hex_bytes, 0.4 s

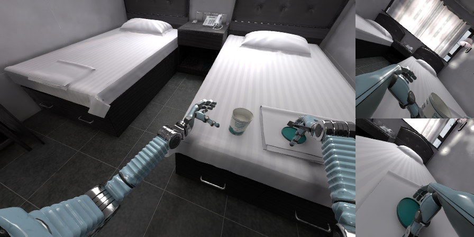R 530 501 405, -5 100 4, 63 0 78, 108, tips 16 23 127, 25 155 127, 7 155 127, -12 156 122, -28 155 103. L 164 434 465, 98 21 -7, -7 0 -100, 108, tips 16 -23 126, 25 -155 128, 6 -155 128, -11 -156 123, -27 -154 104. Camera 543, 0 71 71, 100 0 0

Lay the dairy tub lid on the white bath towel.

7FB7B855679C9427E1000800800800800800800800800800800800800800800800800800800800800800000800800800800800800800800800800800800800800800
